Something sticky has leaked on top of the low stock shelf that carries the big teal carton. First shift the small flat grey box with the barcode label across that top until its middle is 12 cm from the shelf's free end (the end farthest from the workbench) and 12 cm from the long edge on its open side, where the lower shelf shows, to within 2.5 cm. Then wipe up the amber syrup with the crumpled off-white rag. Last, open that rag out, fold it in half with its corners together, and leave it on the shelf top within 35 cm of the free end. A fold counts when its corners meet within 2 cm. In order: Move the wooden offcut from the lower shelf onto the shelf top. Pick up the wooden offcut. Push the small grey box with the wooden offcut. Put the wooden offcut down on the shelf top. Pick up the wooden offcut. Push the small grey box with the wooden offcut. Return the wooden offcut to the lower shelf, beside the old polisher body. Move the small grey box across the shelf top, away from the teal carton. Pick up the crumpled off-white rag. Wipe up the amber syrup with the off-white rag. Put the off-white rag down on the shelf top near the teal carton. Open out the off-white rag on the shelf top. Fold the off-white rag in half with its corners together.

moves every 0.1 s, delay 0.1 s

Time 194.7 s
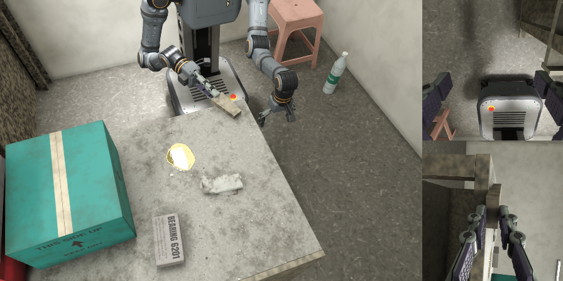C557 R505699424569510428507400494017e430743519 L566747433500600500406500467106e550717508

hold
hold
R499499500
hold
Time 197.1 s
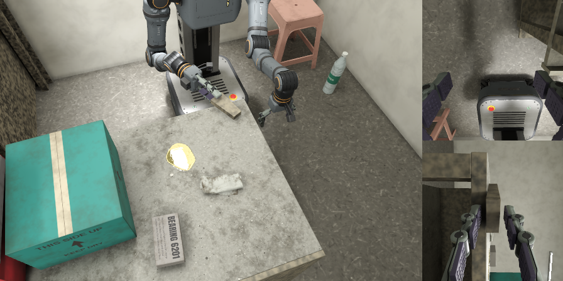C557 R506700422567500426500400500032e438745524 L566747433500600500406500467106e550717508

hold
hold
hold
hold
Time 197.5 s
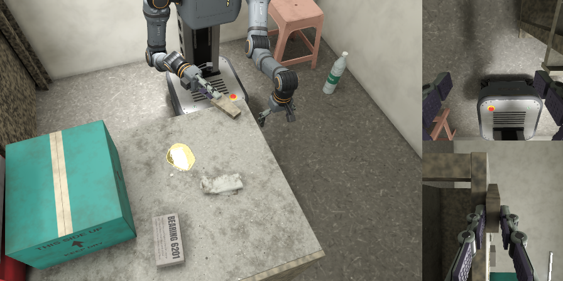C557 R506699422567500426500400500017e438745524 L566747433500600500406500467106e550717508

hold
hold
hold
hold
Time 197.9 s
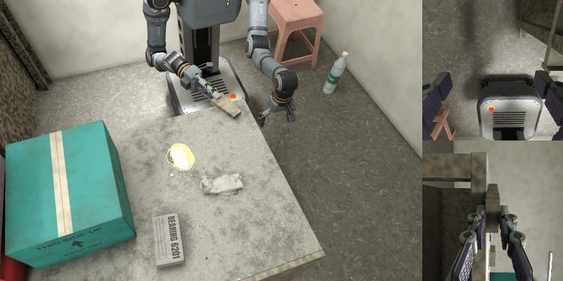C557 R506699422567500426500400500017e438745524 L566747433500600500406500467106e550717508

R501487495500501501500
R500474489501503501500
R498457482502506501500
R493448479504509500500
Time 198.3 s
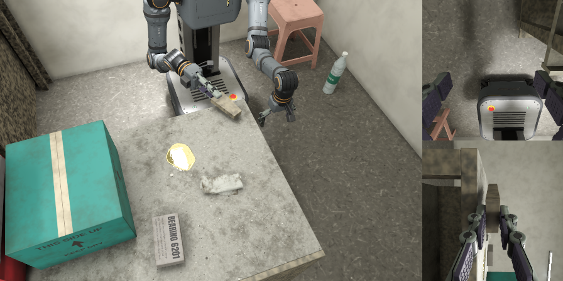C557 R506694420566501425501400499017e440745521 L566747433500600500406500467106e550717508

R488443476505512498500
R484444473506514496500
R482449469508515494500
R482455465510516491500
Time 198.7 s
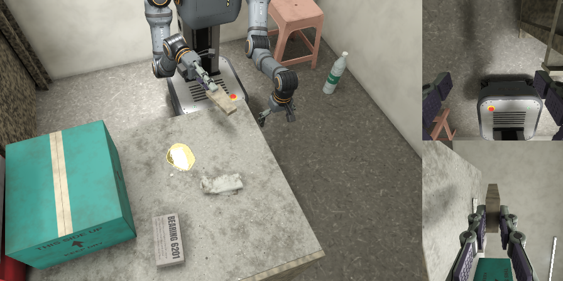C557 R502676410555506416498400492017e449740502 L566747433500600500406500467106e550717508

R483464460511516489500
R484473455511515488500
R486483448512514488500
R486492443512513488500
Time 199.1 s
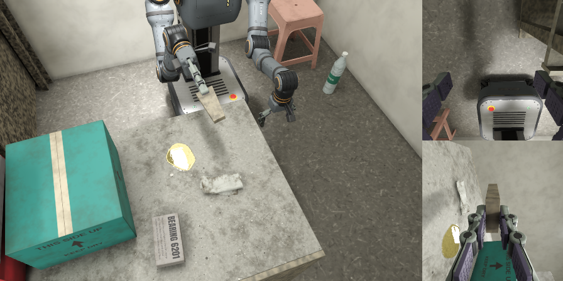C557 R496664395540512409483404480017e457729484 L566747433500600500406500467106e550717508

R487500440512513488500
R487506440511512488500
R486511441510511488500
R485514442509510488500
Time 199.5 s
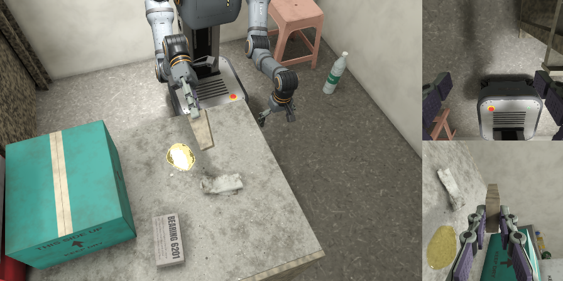C557 R492664374528522407465412469017e459718473 L566747433500600500406500467106e550717508

R483518443508509487500
R481520444507509487500
R477521446505509486500
R473520448503509485500
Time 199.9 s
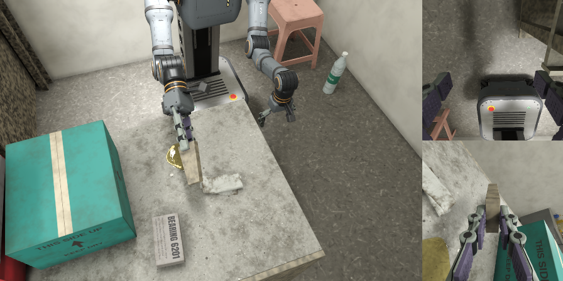C557 R486670353522528406448422465017e457708466 L566747433500600500406500467106e550717508

R469519450501509483500
R466519452500509482500
R462517457498509481500
R459515464496509481500
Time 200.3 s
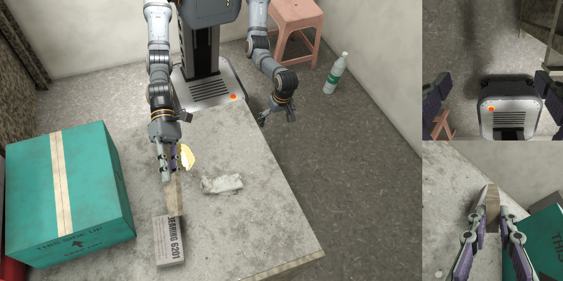C557 R475677334517526405430435470017e454698462 L566747433500600500406500467106e550717508

R462512473496508483500
R468510482496507487500
R481510489498505491500
R491512495
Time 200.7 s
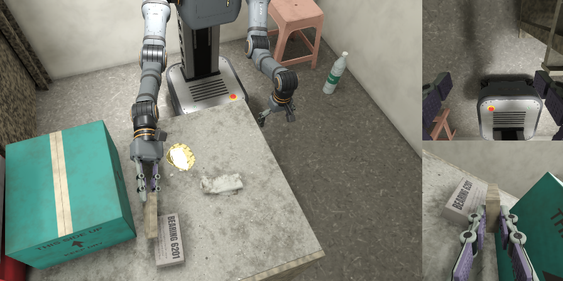C557 R463681324513519403416450479017e450689459 L566747433500600500406500467106e550717508

R499513497500500497500
R502513498
R502512497500499498500
R502511498
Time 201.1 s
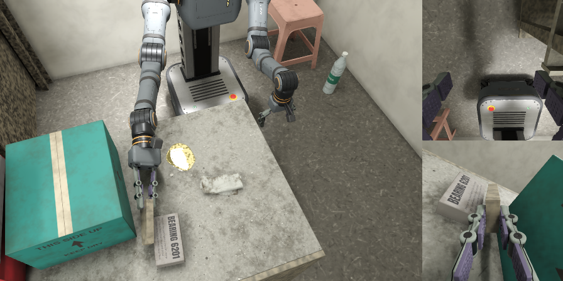C557 R462686322513519403414453480017e450687458 L566747433500600500406500467106e550717508

R501508500500499499500
hold
hold
hold
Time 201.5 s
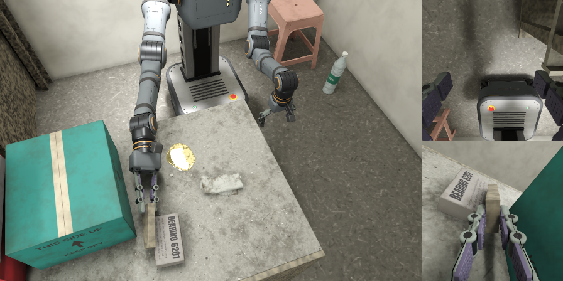C557 R462689321514519403414454479017e451684458 L566747433500600500406500467106e550717508

hold
hold
R503497504499499500500
R505497506499498500500
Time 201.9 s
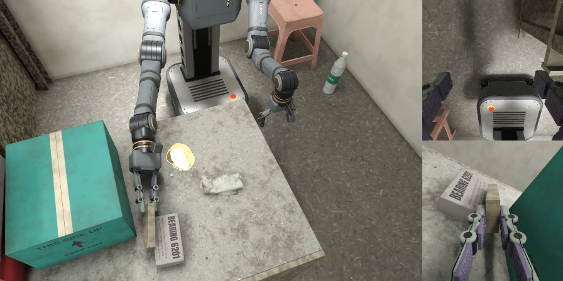C557 R462689321514519403414454479017e450684458 L566747433500600500406500467106e550717508

R508497508500497500500
R511497509500496500500
R513497510500496500500
R514497510500496500500
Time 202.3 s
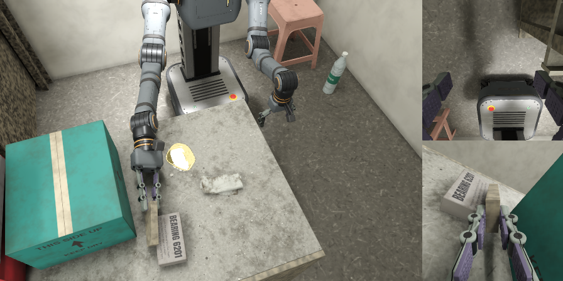C557 R464688322517518403415454477017e450688458 L566747433500600500406500467106e550717508

R512498511500497500500
R512498511500497500500
R510499510
R509499507500498500500
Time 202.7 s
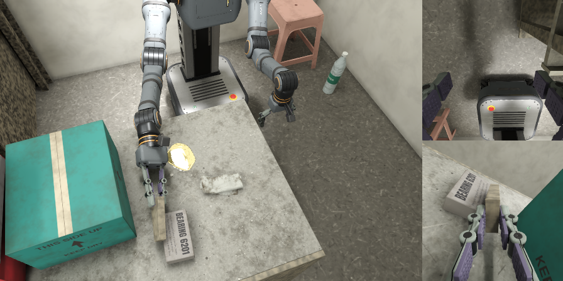C557 R468688325519518404415454474017e450693460 L566747433500600500406500467106e550717508

R506499505
hold
hold
hold
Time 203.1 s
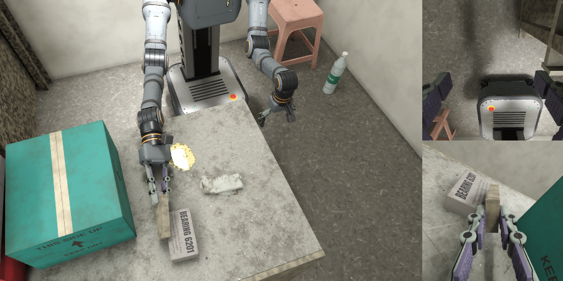C557 R470688326520518404415453474017e451696461 L566747433500600500406500467106e550717508

hold
hold
hold
hold
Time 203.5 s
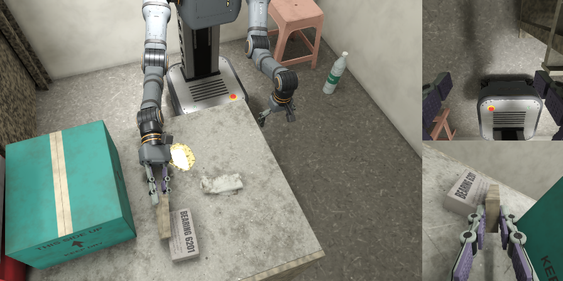C557 R470688326521518404416454473017e451696461 L566747433500600500406500467106e550717508

R498498499
R497498496
R498498492501499500500
R502498492
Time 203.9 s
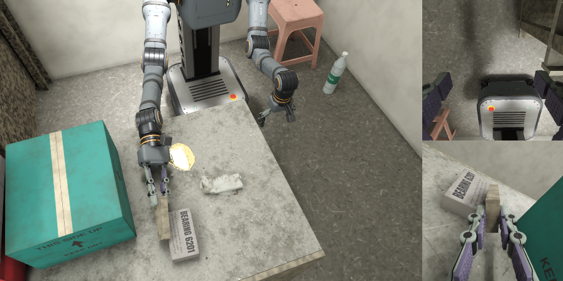C557 R469688325521518404416454473017e451694460 L566747433500600500406500467106e550717508

R507497497501498500500
R510498504500497500500
R511498510500496500500
R512499513
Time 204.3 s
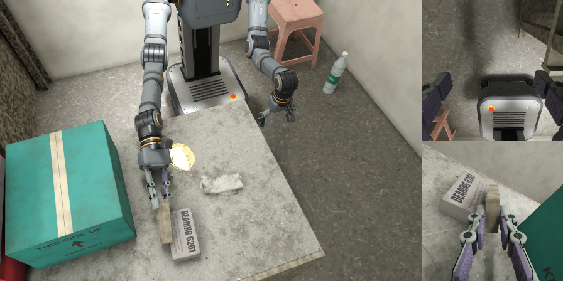C557 R471688323523519405416454471017e452688458 L566747433500600500406500467106e550717508

R513499514500497499500
R513499514500497500500
R512499514
R511498514501496500500
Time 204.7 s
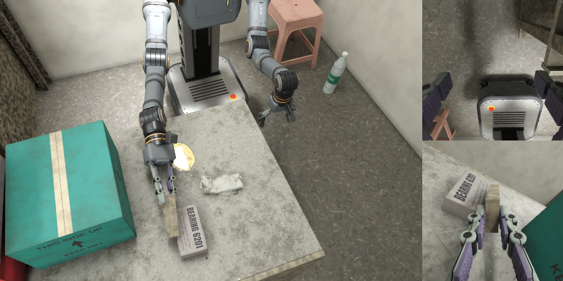C557 R475688327525519405417454469017e452695460 L566747433500600500406500467106e550717508

R510498512
R508498510
R505499507
hold
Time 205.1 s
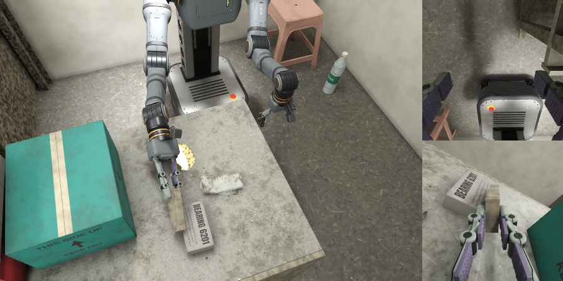C557 R478688331527519406417454467017e452700462 L566747433500600500406500467106e550717508

hold
R501498502500499500500
hold
hold
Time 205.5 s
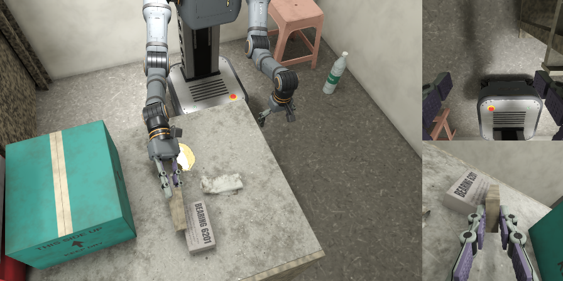C557 R478688331528519406418454467017e452701463 L566747433500600500406500467106e550717508

hold
hold
hold
R501498502
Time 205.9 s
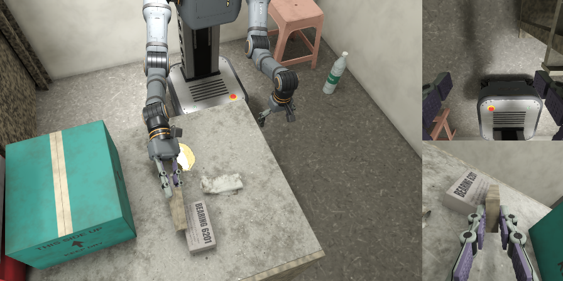C557 R478688331528519406418454467017e451701463 L566747433500600500406500467106e550717508

hold
hold
R500490501
R500483501
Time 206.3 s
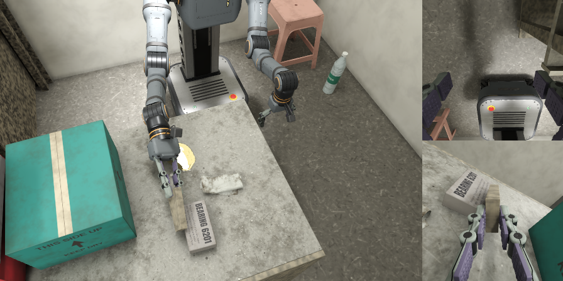C557 R478688331528519406418454466017e452701463 L566747433500600500406500467106e550717508

R507477501500500504500
R517480502500501507500
R531486502500501511500
R540491502500501514500
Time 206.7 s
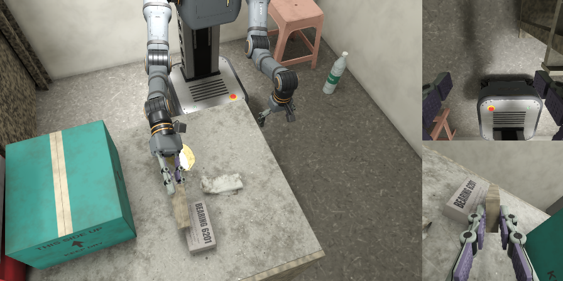C557 R481682331527521406420450466017e453697461 L566747433500600500406500467106e550717508

R546494502500501516500
R547494502500501516500
R546495502500501515500
R542497502501501514500
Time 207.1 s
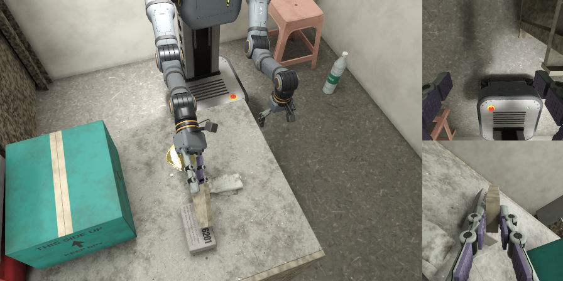C557 R497680331521526406430436467017e464691461 L566747433500600500406500467106e550717508

R529503502501500510500
R515510501500500506500
R503517500
R498519499
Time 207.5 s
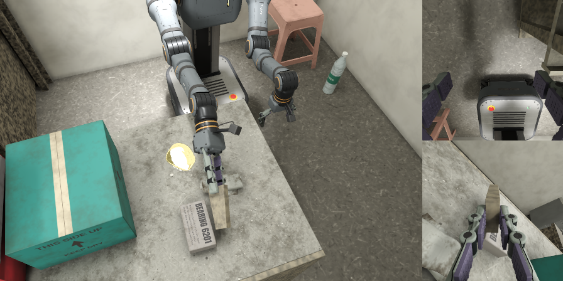C557 R507682331517528406438429467017e472682461 L566747433500600500406500467106e550717508

R493514501500502500500
R489508503500503500500
R486503505500505500500
R484501506500506500500
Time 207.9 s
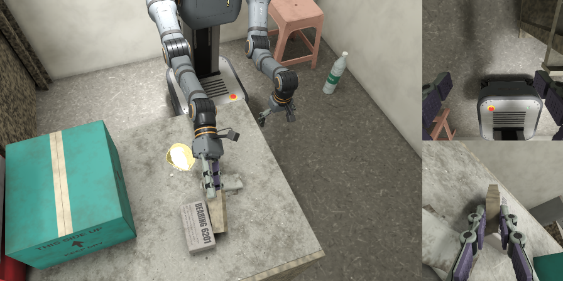C557 R505687331515528405438428468017e471684461 L566747433500600500406500467106e550717508

R483500507500506500500
R483498507500506500500
R483498508
R484498508500504500500
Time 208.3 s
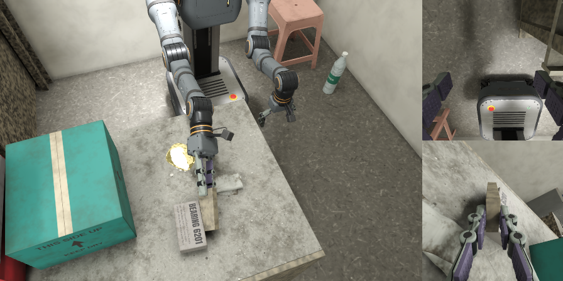C557 R499688332509529405436429472017e470690462 L566747433500600500406500467106e550717508

R486499507
R488498506
hold
hold
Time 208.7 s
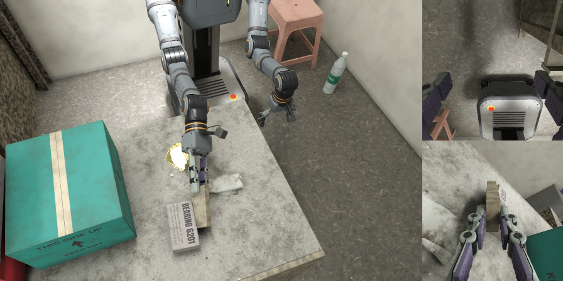C557 R495688334507529405435429474017e468695463 L566747433500600500406500467106e550717508

R500499502499501500500
hold
R500499501
R500498501
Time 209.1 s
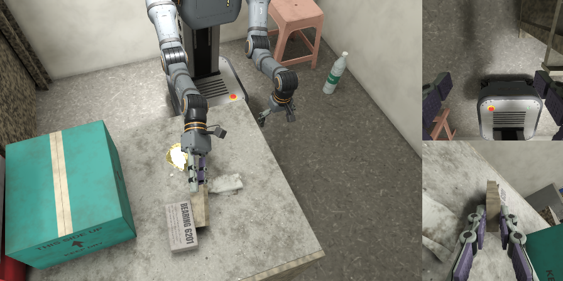C557 R494688334506528404435429475017e468696464 L566747433500600500406500467106e550717508

hold
hold
hold
hold
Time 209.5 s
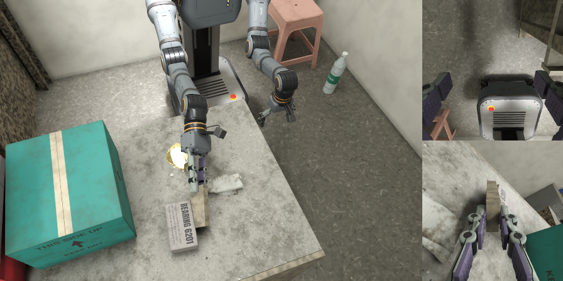C557 R494688334506528404435429475017e468696463 L566747433500600500406500467106e550717508

hold
hold
hold
hold
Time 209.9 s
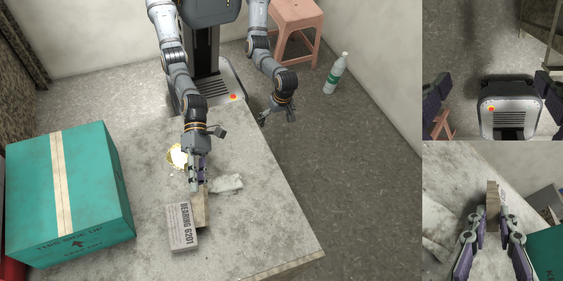C557 R494688334506528404435429475017e468696463 L566747433500600500406500467106e550717508

R503498501
R505498499
R507498494500499501500
R506498489500499503500
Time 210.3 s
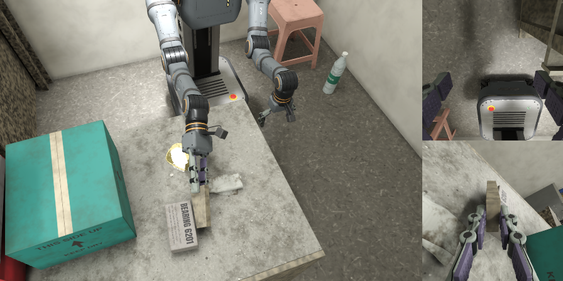C557 R495688334506528404435429475017e469695463 L566747433500600500406500467106e550717508

R503498488
R500499491499500503500
R494499497499501503500
R489499503500502503500
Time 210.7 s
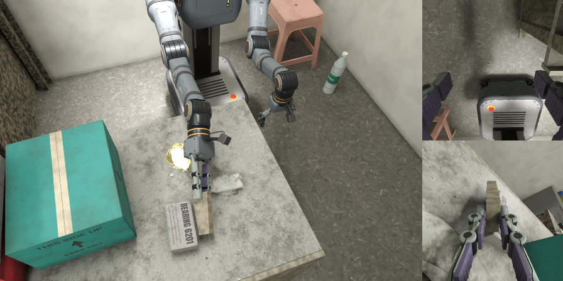C557 R497688329506528404437426474017e470686461 L566747433500600500406500467106e550717508

R485498507500503503500
R484498509500504502500
R485499509499505501500
R486499509500505500500
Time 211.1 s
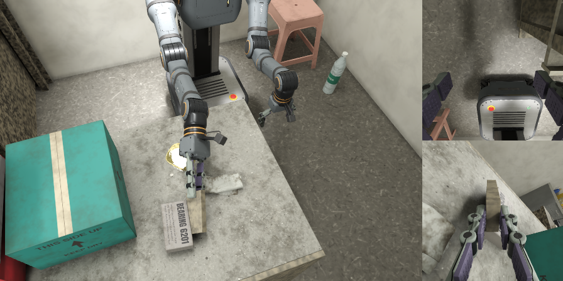C557 R492688331502528404439425476017e469690462 L566747433500600500406500467106e550717508

R486499509
R486498509500502500500
R487498508
R490498507499502501500
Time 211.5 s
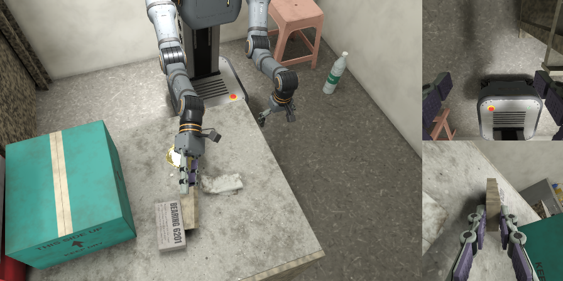C557 R487688333499528404438425478017e467695463 L566747433500600500406500467106e550717508

R494499505
hold
R499498502500501500500
hold
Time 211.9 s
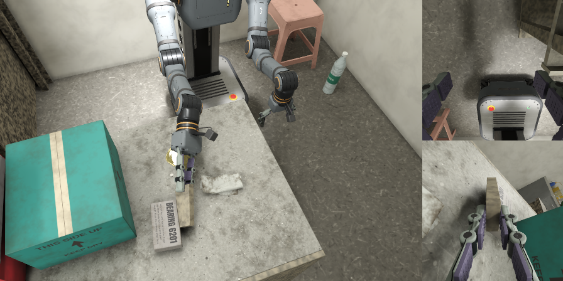C557 R485688334498528404438424479017e466698464 L566747433500600500406500467106e550717508

hold
hold
hold
hold
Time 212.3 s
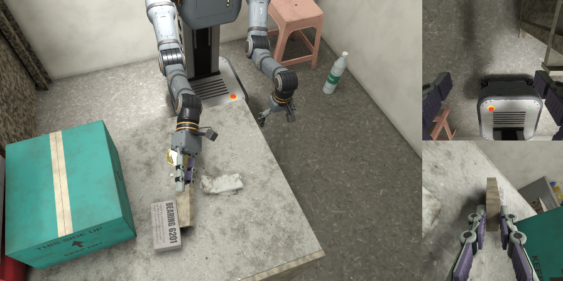C557 R485688334498528404438424479017e466698464 L566747433500600500406500467106e550717508

hold
R507490509499499504500
R514481517499497509500
R522470530498494514500
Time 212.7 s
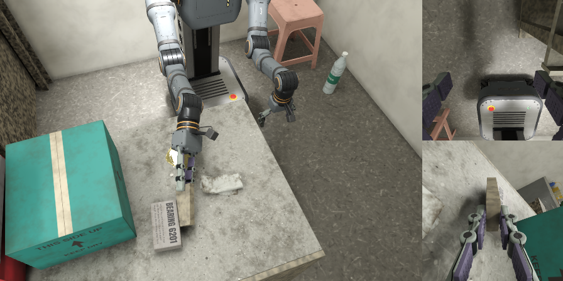C557 R486687336498528404440423479017e466698464 L566747433500600500406500467106e550717508

R525465539498493517500
R525465547497491517500
R522468552497490516500
R517475557497488513500
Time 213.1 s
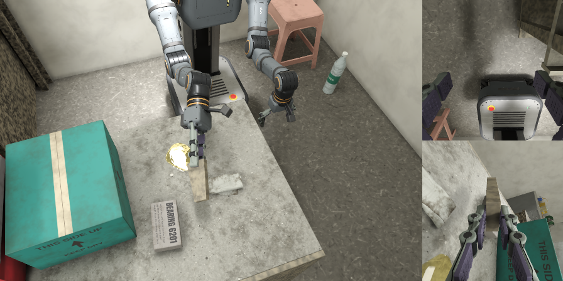C557 R494675349501525403458412477017e471705468 L566747433500600500406500467106e550717508

R514483560496486510500
R512493562495483506500
R511500562494481503500
R512506562493479502500
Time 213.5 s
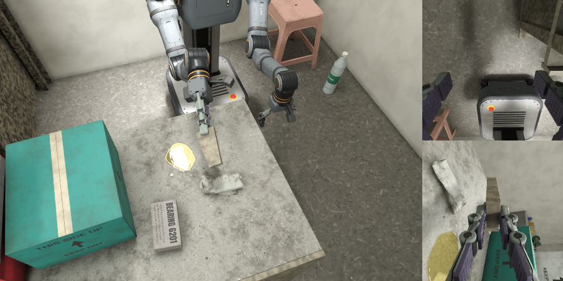C557 R499671371516521404473407475017e472716476 L566747433500600500406500467106e550717508

R513509561492479501500
R515513561492479502500
R515515561491479502500
R515519560490480504500
